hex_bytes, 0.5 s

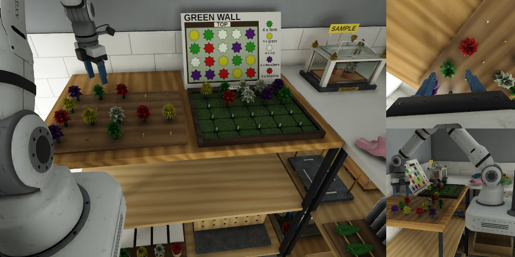R -338 397 790, 1 100 0, 79 -1 -61, 68. Base. Camera 499, 1 62 78, 100 -2 0

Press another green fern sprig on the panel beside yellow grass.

7D97C981E81380F802616800800800
